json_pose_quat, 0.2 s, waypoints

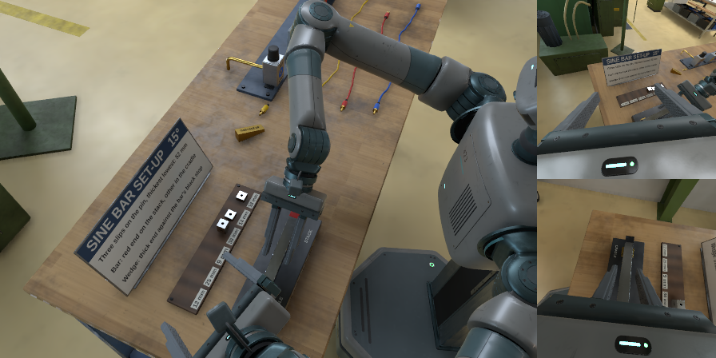R 530 140 974, 20 56 -81, 94 -34 0, 43. L 640 329 1203, 53 -60 -60, -59 -77 24, 128. Base. Camera 519 554 1834, 5 -58 -81, -100 -8 0
{"right": {"position": [0.530, 0.140, 0.974], "rotation": [0.179, -0.777, -0.548, -0.253], "gripper": 0.043}, "left": {"position": [0.640, 0.329, 1.203], "rotation": [0.242, 0.863, -0.238, 0.374], "gripper": 0.128}, "base": [0.000, 0.000, 0.000]}

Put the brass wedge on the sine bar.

{"right": {"position": [0.535, 0.114, 1.023], "rotation": [0.179, -0.784, -0.533, -0.264]}, "left": {"rotation": [0.241, 0.863, -0.238, 0.374]}}
